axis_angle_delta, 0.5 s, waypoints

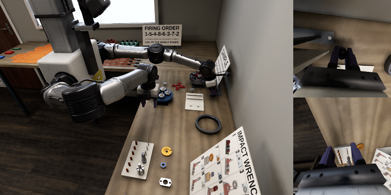R 447 -130 179, 0 0 -100, 100 1 0, 47. L 786 185 51, 34 -3 -94, -8 -100 0, 21. Base. Camera 623 -770 727, -22 76 -61, 97 22 -8

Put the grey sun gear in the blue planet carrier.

right position: 0.0 0.0 0.0
left position: -10.4 -1.7 8.1; rotation: 0.02 0.05 1.00 4.6; gripper: 1.3
base: 0.0 0.0 0.0
